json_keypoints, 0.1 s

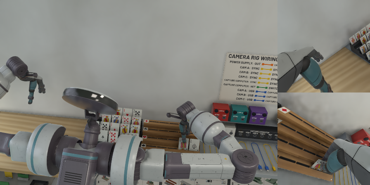R 605 -421 75, -17 -7 -98, 98 -13 -16, 0, tips 21 49 153, 25 69 155, 9 54 86. L 490 450 305, 0 0 -100, -100 0 0, 119, tips 21 14 152, 30 -130 154, 6 -130 154. Camera -953 -417 1117, 88 16 -44, 20 -98 4
{"right": {"points": [626.2, -412.5, 192.6, 595.6, -419.7, 76.4, 615.2, -422.3, 73.1], "thumb": [21.3, 49.0, 153.1], "index": [24.5, 69.2, 155.2], "middle": [8.6, 54.3, 85.8]}, "left": {"points": [489.9, 450.5, 424.6, 420.3, 450.4, 304.7, 559.3, 450.5, 304.6], "thumb": [21.4, 13.5, 151.9], "index": [29.9, -129.6, 153.6], "middle": [5.8, -130.1, 154.5]}}

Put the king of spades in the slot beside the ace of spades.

{"right": {"points": [626.2, -412.5, 193.6, 595.5, -419.7, 77.4, 615.2, -422.3, 74.1], "thumb": [21.3, 42.0, 153.1], "index": [23.5, 75.2, 155.2], "middle": [8.6, 54.3, 87.8]}, "left": {"points": [489.8, 450.6, 424.6, 420.2, 450.5, 304.7, 559.2, 450.6, 304.6]}}
